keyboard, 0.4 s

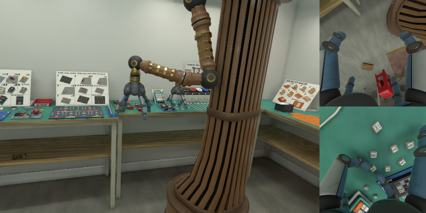R 189 483 1981, 1 100 0, -84 1 -54, 30, tips 0 -25 163, 146 0 158, 0 25 163, -145 0 158. L -128 361 1244, 0 100 0, 78 0 62, 195, tips 0 110 179, 110 0 179, 0 -110 179, -110 0 179. Base. Camera 1276, 2 25 97, 100 -7 0

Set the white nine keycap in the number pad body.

R> f5
